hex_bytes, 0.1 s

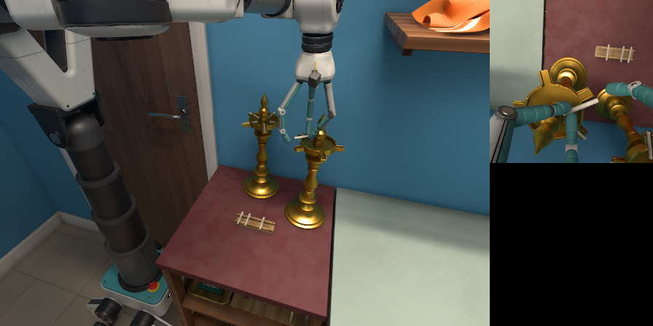R 158 328 558, 7 100 2, -74 4 68, 35, tips 0 -7 200, 48 28 199, -8 5 201. Camera 638, 0 60 80, 100 1 0

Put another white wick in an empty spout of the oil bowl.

8017FE86F8117C3751E26800800800800800800800800800
